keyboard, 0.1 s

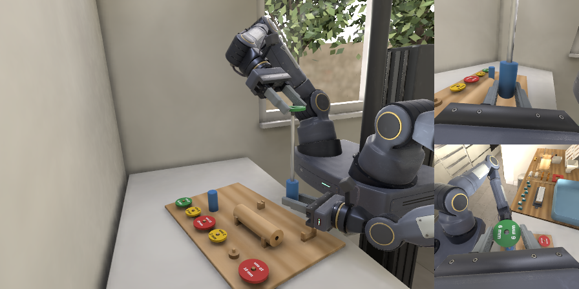R 178 90 624, 49 64 -59, -77 0 -63, 56. L 176 338 626, -68 0 73, 73 0 68, 31. Base. Camera 438, -2 27 96, 100 7 0

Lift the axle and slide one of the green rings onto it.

R> f2 x10 L> x31
